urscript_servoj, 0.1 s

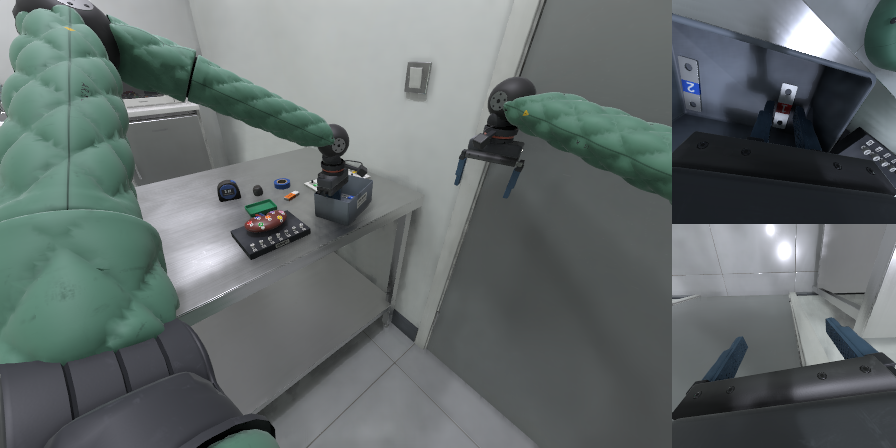R joints 94 8 -79 73 -90 102 -114, 853 157 135, 0 0 -100, 0 100 0, 110. L joints -27 124 12 112 113 -62 130, 665 509 23, 0 0 -100, -98 -19 0, 28. Torso joints 450. Camera 131 62 429, 64 53 -55, 63 -77 0
servoj([1.6439, 0.1325, -1.3810, 1.2734, -1.5663, 1.7773, -1.9932]) # right
rq_move(0) # right
servoj([-0.4718, 2.1613, 0.2038, 1.9585, 1.9664, -1.0830, 2.2608]) # left
rq_move(191) # left
set_torso([0.450])

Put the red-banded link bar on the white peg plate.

servoj([1.6433, 0.1315, -1.3814, 1.2709, -1.5665, 1.7770, -1.9947]) # right
servoj([-0.4824, 2.1616, 0.2033, 1.9590, 1.9607, -1.0747, 2.2640]) # left
